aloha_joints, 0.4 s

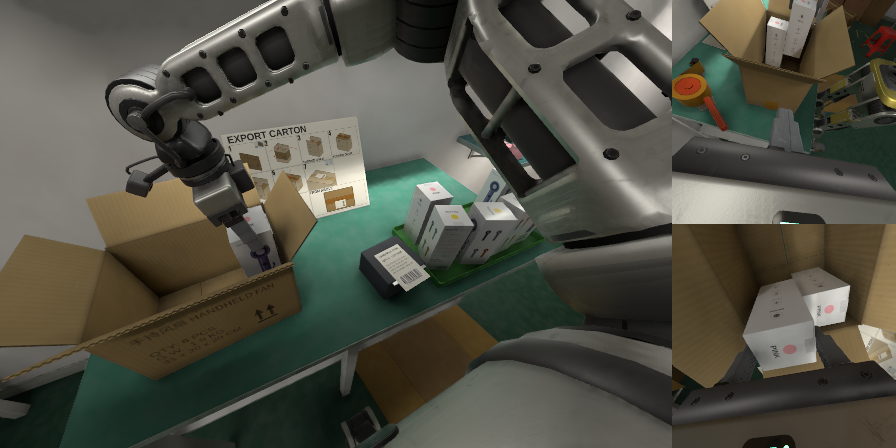R joints 119 4 -118 87 -62 81 -21, 429 -19 245, 1 -21 -98, 100 2 0, 73. L joints 68 77 -62 71 -42 96 -89, 424 396 275, 4 -82 -58, -100 -5 0, 0. Torso joints 425. Base. Head -26 44. Camera 114 -35 522, 65 -31 -69, -43 -90 0
[1.182, 1.340, -1.077, 1.235, -0.730, 1.682, -1.552, 0.00, 2.085, 0.072, -2.053, 1.511, -1.076, 1.417, -0.367, 0.66, 0.425, 0.000, 0.000, 0.000, -0.446, 0.768]

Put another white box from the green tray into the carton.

[1.184, 1.338, -1.076, 1.232, -0.731, 1.684, -1.551, 0.00, 2.038, 0.085, -2.109, 1.598, -1.135, 1.320, -0.306, 0.65, 0.425, 0.000, 0.000, 0.000, -0.446, 0.768]
